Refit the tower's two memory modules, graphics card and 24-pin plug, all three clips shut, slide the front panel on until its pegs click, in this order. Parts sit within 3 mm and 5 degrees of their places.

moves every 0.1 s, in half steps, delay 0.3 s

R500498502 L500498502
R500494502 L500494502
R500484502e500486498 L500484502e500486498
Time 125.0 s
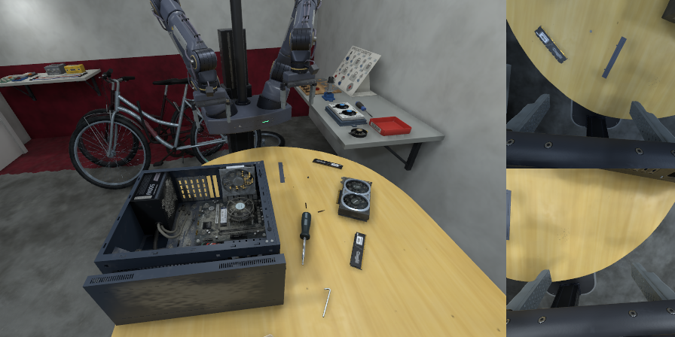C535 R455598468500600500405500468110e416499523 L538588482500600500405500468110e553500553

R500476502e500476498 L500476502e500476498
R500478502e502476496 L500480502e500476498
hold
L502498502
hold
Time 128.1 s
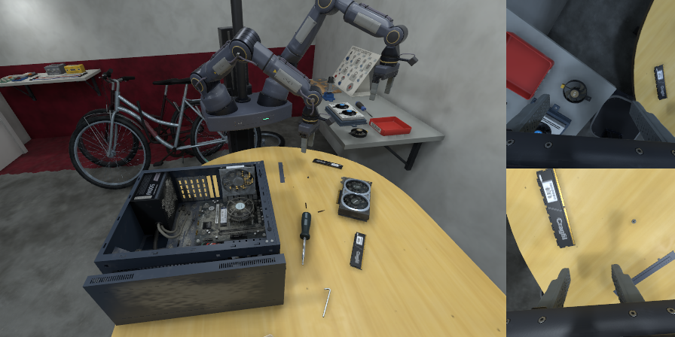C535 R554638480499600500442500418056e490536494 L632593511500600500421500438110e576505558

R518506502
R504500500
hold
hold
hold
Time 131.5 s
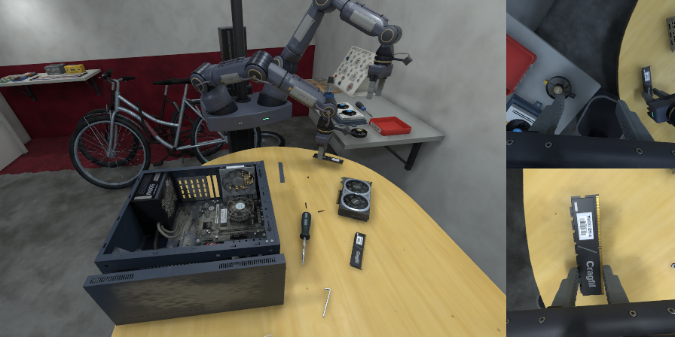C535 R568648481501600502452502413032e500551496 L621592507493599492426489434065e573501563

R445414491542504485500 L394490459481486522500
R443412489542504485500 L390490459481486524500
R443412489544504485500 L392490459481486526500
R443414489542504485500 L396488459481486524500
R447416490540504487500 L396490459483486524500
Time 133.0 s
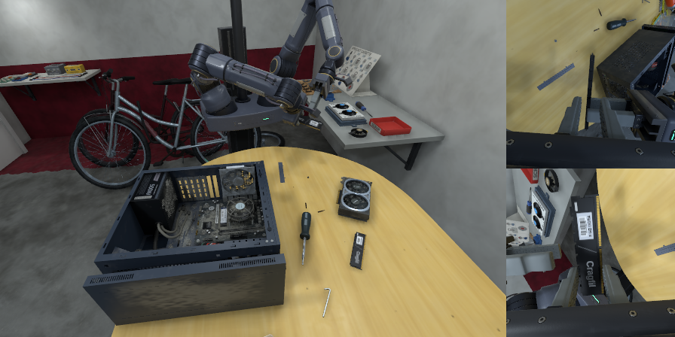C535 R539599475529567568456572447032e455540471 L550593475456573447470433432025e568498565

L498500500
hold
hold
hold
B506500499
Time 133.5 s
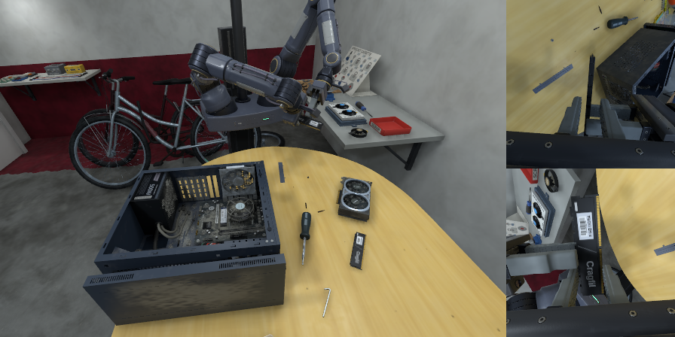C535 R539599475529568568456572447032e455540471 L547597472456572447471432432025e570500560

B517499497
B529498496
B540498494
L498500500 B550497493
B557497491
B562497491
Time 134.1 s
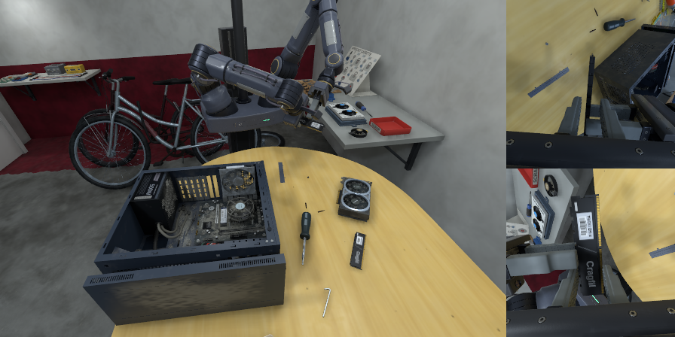C535 R540599469530568567455572447032e456541465 L548597466455572447470432433025e571500553

B563497490
B563496490
B562496491
B557497492
B550497492
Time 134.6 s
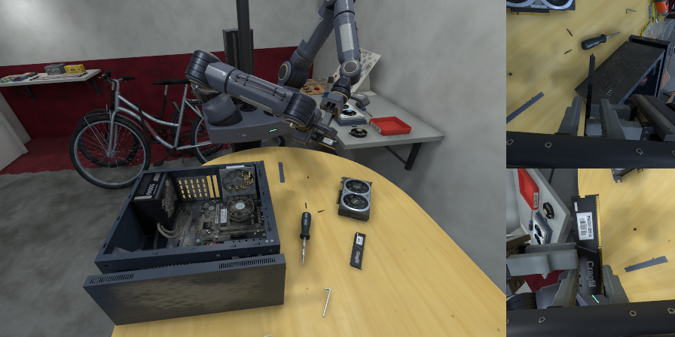C535 R545599438532568567454572449032e460541437 L552598434454572449468433433025e578500521

B539498494
B530498496
B518499497
hold
hold
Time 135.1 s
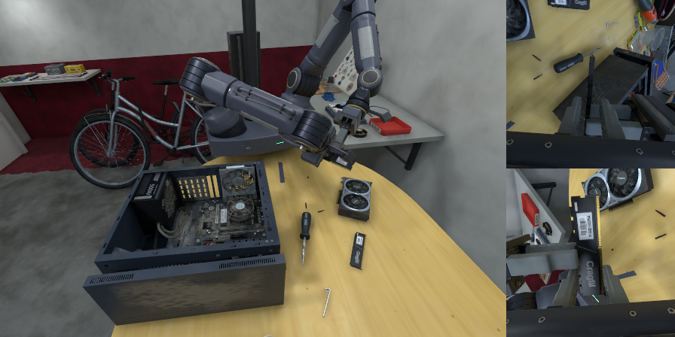C535 R548599408534567566452572450032e463540410 L555597405452572450466433434025e584500492

hold
hold
hold
hold
hold
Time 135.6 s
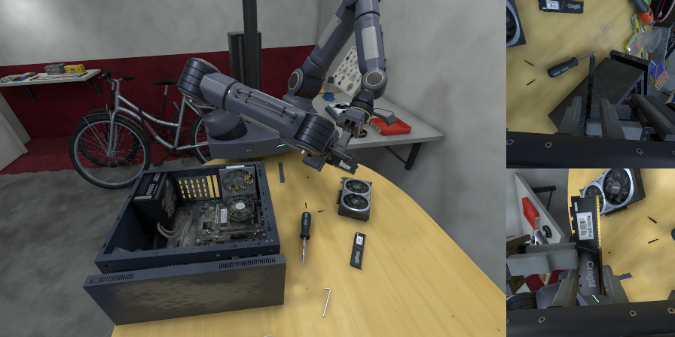C535 R548598404534568565452572450032e463540406 L555597401452572450466432435025e584500487

L496504502
L492508499500500500475
L494506499
hold
hold
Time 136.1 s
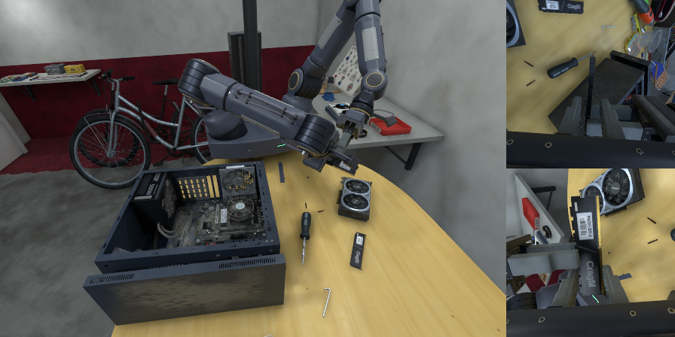C535 R548599404534568565452572450032e463540406 L555598400452572451466432435025e584500486

hold
hold
R498500502500500500522
hold
hold
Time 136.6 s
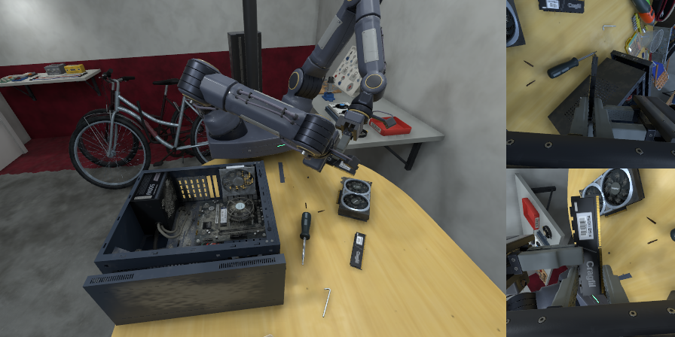C535 R548599404534568565452572450032e463540406 L555599400452572451466433435006e585501485

hold
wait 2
R498496502
R495490495
R490480485
R483468472
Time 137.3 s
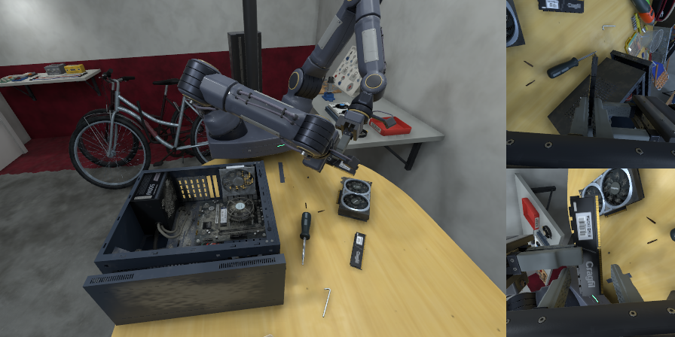C535 R548599404534568565452572450054e463540406 L555599400452572451466433435006e585501485

R478460463
R482464468
R486474478
R493486491
hold
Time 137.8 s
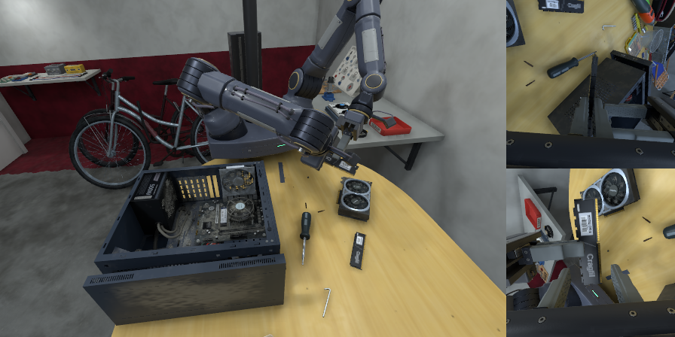C535 R545593398534568565452572450054e463540406 L555599400452572451466433435006e585501485

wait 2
R498500502
hold
R498500502
R500500502
hold
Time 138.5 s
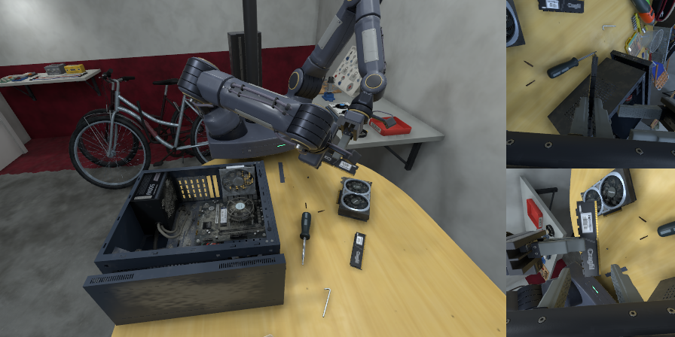C535 R543590395534568565452572450054e463540406 L555599400452572451466433435006e585501485

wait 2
R484500500496496498470
R466500496493492495500
R439500491485488492500
R415500488479482489500
R399502486475476489500
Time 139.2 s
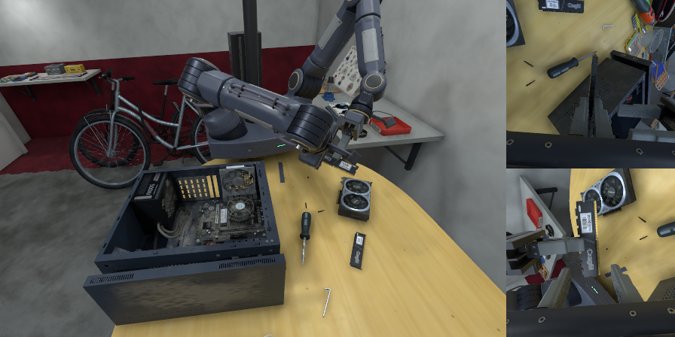C535 R543590395534568565452572450054e463539406 L555599400452572451466433435006e585501485

R395502485475474489500 L496500502
R393502483475474489500 L484500496504496498500
R391502483473472489500 L469498492508494497500
R393502483475470491500e430480526 L441498485517490496500
R393502483475470493500e434484528 L420500478523486493500
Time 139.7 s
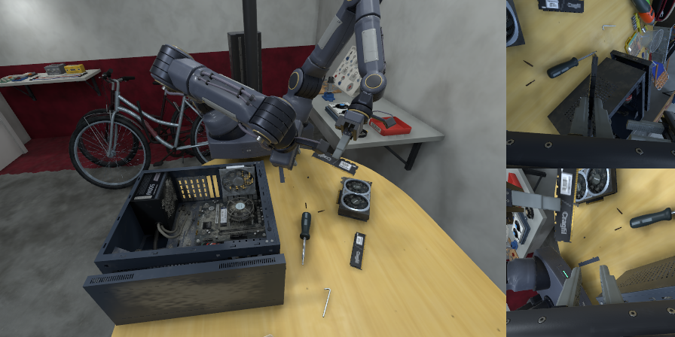C535 R521591391530577557470564430024e446532409 L555599400452572451466433435006e585501485

R393502483477472493500 L405500472525484491500
R393500485477470493500 L401500472527480491500
R395500485477470493500 L399498472527480491500
R391502483476468495500 L397498472527480489500
R393502483478468497500 L398498474526478487500
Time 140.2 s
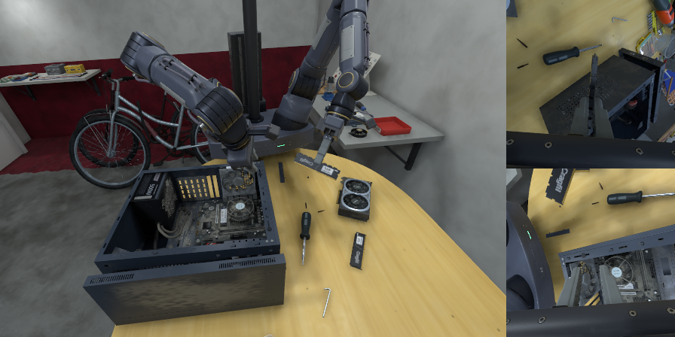C535 R492592386523586545496547412024e427525418 L538599395460582459470446421006e571498477

R395500483478468497500 L398498474524478487500
R397500484478468497500 L400498474524478489500
R393500481478466499500e459492537 L399498472524478487500
R393500483480466502500e461496536 L401498472522478486500
R395500483480466502500 L403498472522476486500
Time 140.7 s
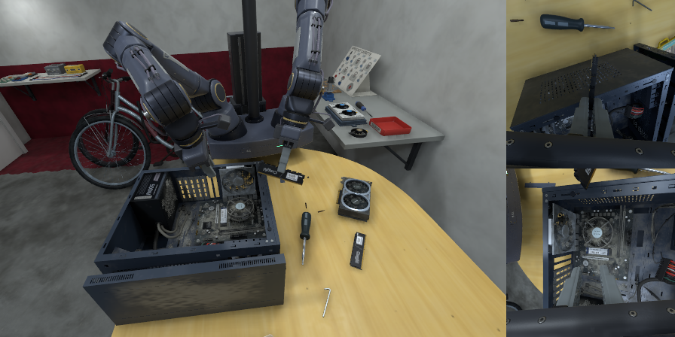C535 R466592382517593533521529407024e414520429 L514599388475593473480468407006e538501467

R397500484480466502500 L405500472520476486500
R397500484482466502500 L410506475518480486500
R395498483481466504500 L431526484514486488500
R395498483481466506500 L457550489509490493500
R401498484483468506500 L480570496504494498500
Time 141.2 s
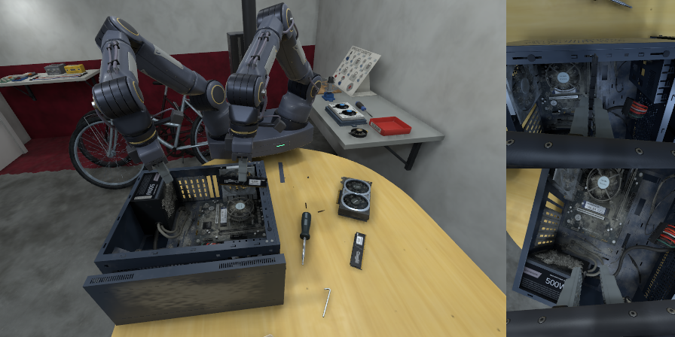C535 R438593377510598519550511414024e404518439 L487599380491599491498491400006e512518456

R409498487485470506500 L498580500
R433498490487478505500 L504564502
R454498495491484505500e485508508 L504542502
R482498500 L502514500498500500500
L502504502
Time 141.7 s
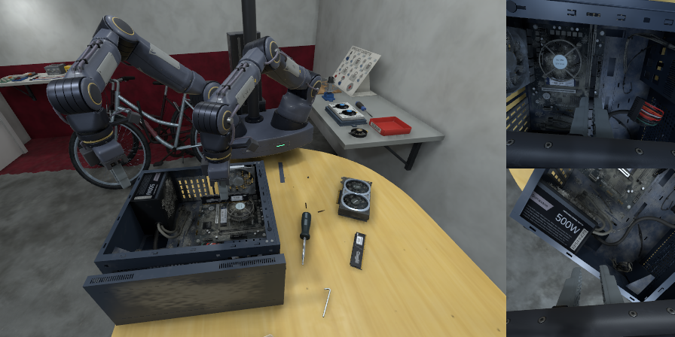C535 R408593372502600504575501434024e399518447 L474614377500600500508500400006e503535447

hold
L502498502
hold
hold
R504496502 L504498502
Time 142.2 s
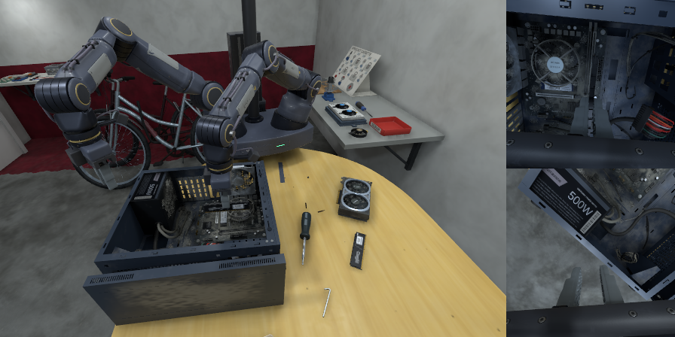C535 R402593371500600500579500439024e397518448 L474619377500600499508499400006e502537447

L506498503
R504496502
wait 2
L508510503
R502498504 L514526504
L524550505502500500500
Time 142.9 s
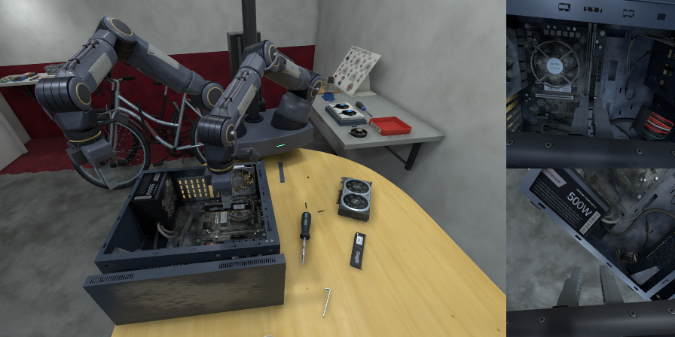C535 R402593371500600500579500439024e397518448 L474620376500600500508500400006e503537447

L530566504
L532570504
L526560505500500498500
L517540506
L510524503498500498500
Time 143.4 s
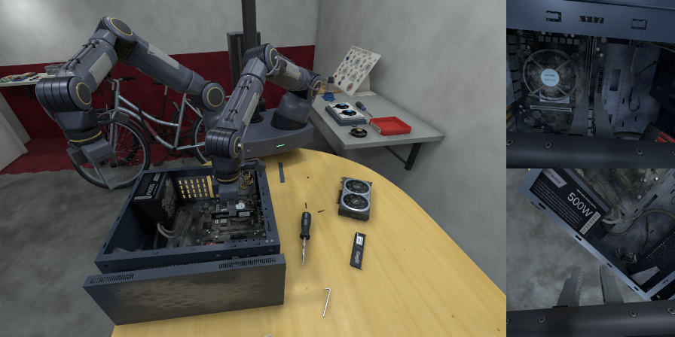C535 R402593371500600500579500439024e397518448 L479630377500600501508501400006e503539445

L506516503
L502516502
L502512502
L502508502
L502504502
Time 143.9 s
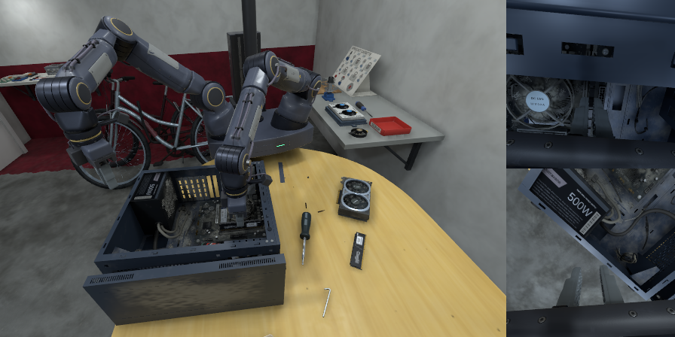C535 R402593371500600500579500439024e397518448 L483640377502600500508500400006e503543443

L500500500
L500498498
L502498498
L500498500
L496498502
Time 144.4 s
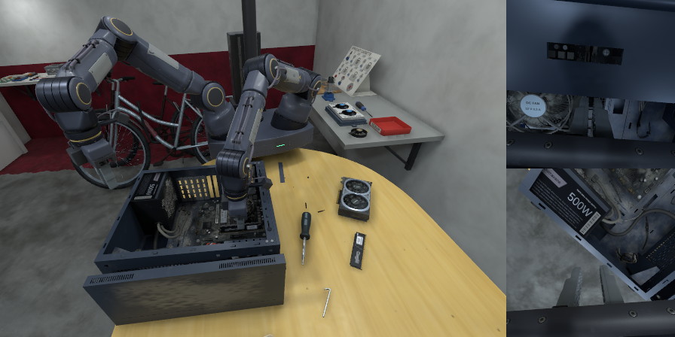C535 R402593371500600500579500439024e397518448 L483643377502600500508500400006e503545442

L496500503
L500502504500500504500
L502502504499500506500
L502502504499500506500e500500500
L502504504499500506500
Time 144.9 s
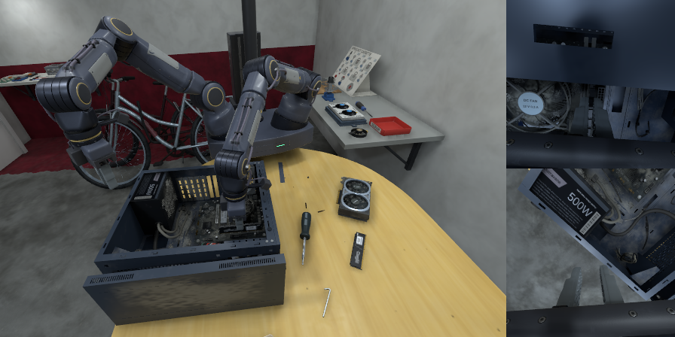C535 R402593371500600500579500439024e397518448 L482643377502600500508500400006e503546442

L503506506
L503506506
L503508506
L503508504
L504510502
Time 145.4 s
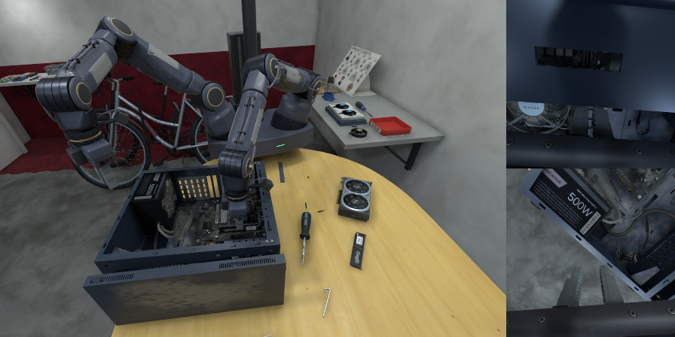C535 R402593371500600500579500439024e397518448 L482643377498600499508500400006e503544442

hold
L506510503502498502500
hold
hold
L505504505
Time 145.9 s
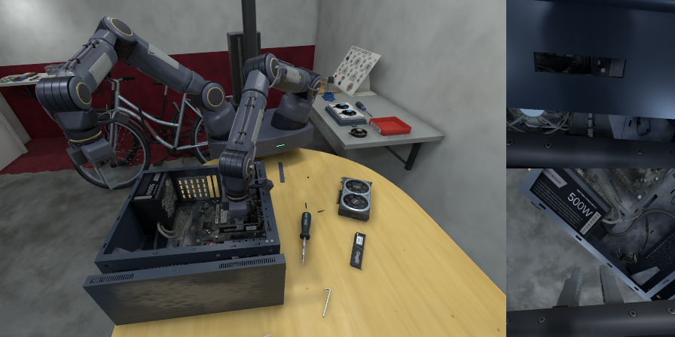C535 R402593372500600500579500439024e397518448 L482643377498600500508500400006e503545442

L505500505500500502510
L503500504500500502508
hold
hold
hold
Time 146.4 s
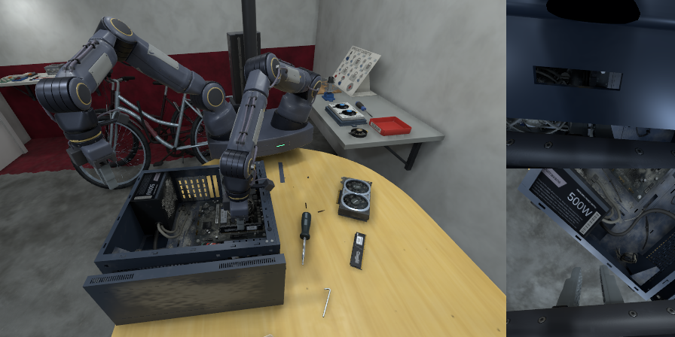C535 R402593371500600500579500439024e397518448 L483643377497600500508500400006e504544442

hold
hold
L502494502
R502498502 L500490500500500498500
L500486500
L500484502500500496500
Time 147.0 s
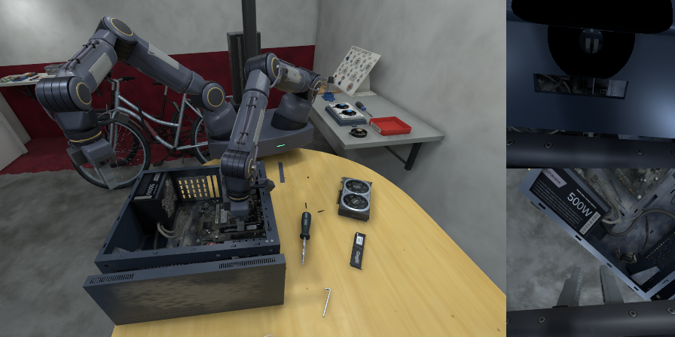C535 R402593371500600500579500439024e397518448 L483644377497600500508500400014e504544442

L500484502
L500488502
L502492502
L502496502
hold
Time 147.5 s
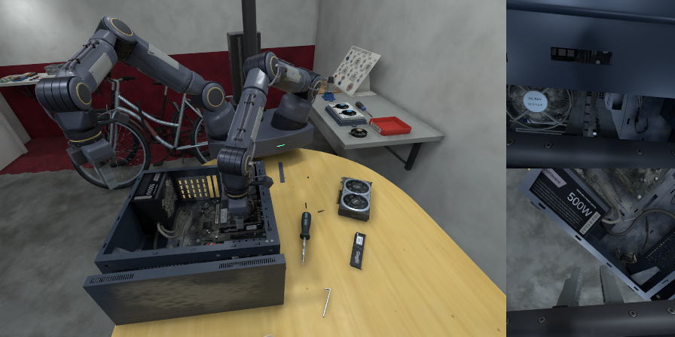C535 R402593371500600500579500439024e397518448 L482641377499600500508501400014e503543443

L502500502500500498487
hold
hold
hold
hold
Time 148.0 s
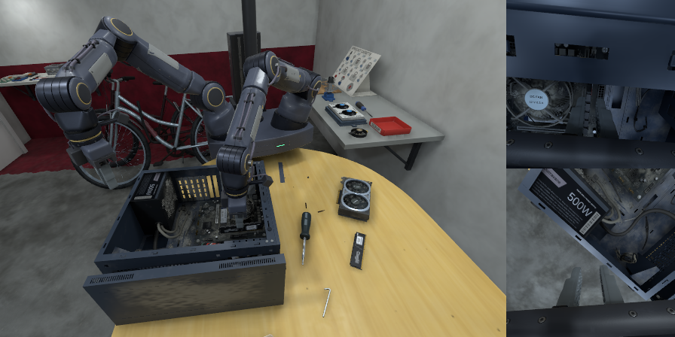C535 R402593371500600500579500439024e397518448 L482640377500600501508501400014e503543443

hold
hold
L502500500
L504504500
L504510500
L504516500
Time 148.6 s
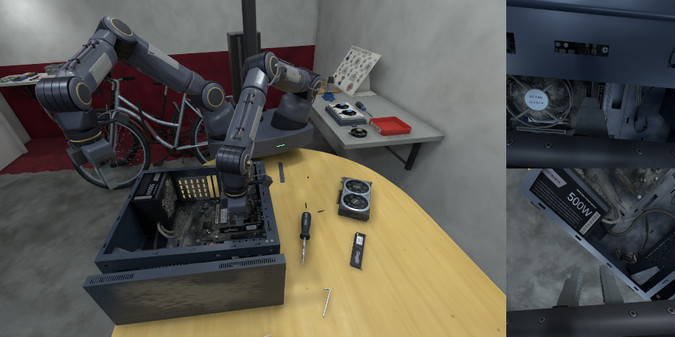C535 R402593371500600500579500439024e397518448 L482640377500600501508501400000e503544443

L502520500
L502528504
L499536506
L501544506
L501548506
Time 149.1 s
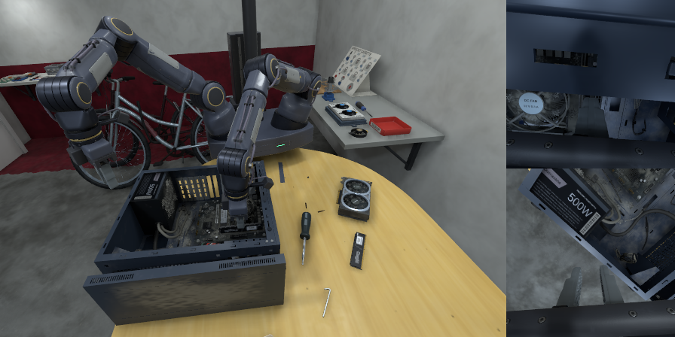C535 R402593372500600500579500439024e397518448 L483641376500600500508500400000e503545442

L501546506
L499546506
hold
hold
L499536506
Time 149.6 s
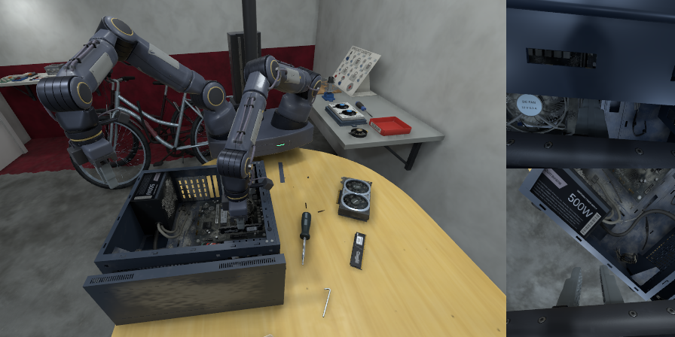C535 R402593372500600500579500439024e397519448 L483642376500600500508500400000e503546441

L499524506
L499500506
R504496502 L497470508
R517496508500496500500 L489434507
R535494514498492500500 L483410506
R562496520498484500500 L479398504
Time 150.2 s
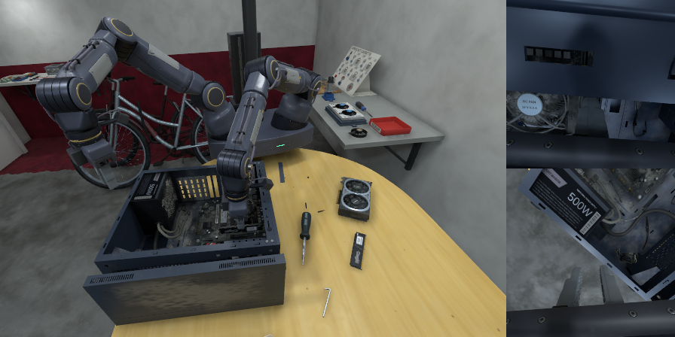C535 R402593371500600500579500439024e397519448 L483642376501600501508501400000e503546441

R588498525500478500500 L482394502500500502540
R603498530500474500500 L494400501500506500540
R605498531500474500500 L514414500500512500540
R607498531500472500500e513492491 L547440496500528500540
R609498531500472498500e512498485 L578464491500544500540
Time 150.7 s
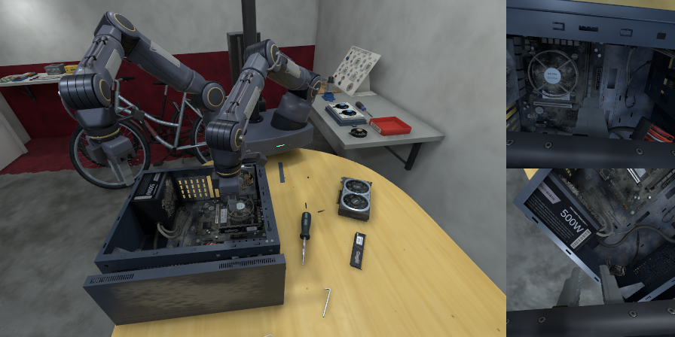C535 R414593375500600500585500448024e400515449 L478620376499600500508500400000e504535446

R609498531500474498500e517500480 L598484488500554500538
R609498531500474500500e519502474 L608490487500560500500
R607498531500472500500 L612494487500562500500
R597498530500474500500 L610494487500562500500
R574498523500482498500 L608500487500562500500
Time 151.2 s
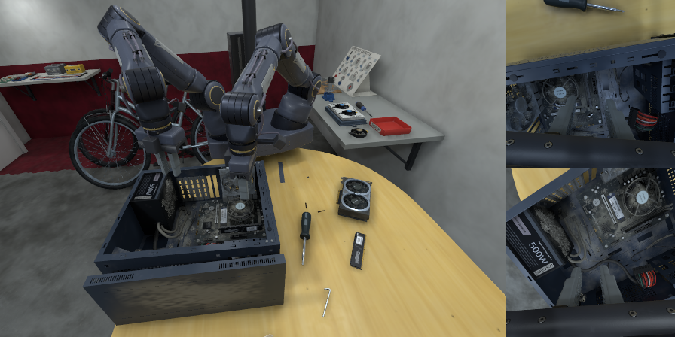C535 R442592382500600500595500470024e405512447 L492605374500600500478500402047e514526447

R546498516500490498500 L604508488498562500500
R521500509500494500500 L598528490500562500500
R507498505 L592548489500562500500
L590564491500562498500
L584568490498560500500
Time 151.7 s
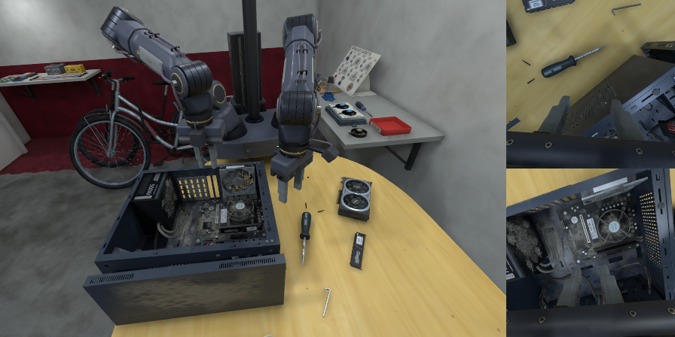C535 R463592387500600500599500488024e410513440 L518605370499600500433500425056e532521443

L584570490498562500500
L586570490500562500500
L584570490500562500500
L584570490498560500500
L582568492498560500500
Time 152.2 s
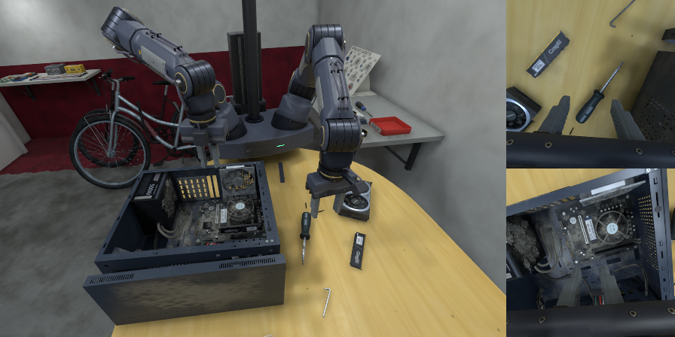C535 R465592388500600500600500490024e410513440 L544622366500600500402500479056e547528437

L575560493498556500500
L555546495500542500500
L535528496500526500500
L516512500
hold
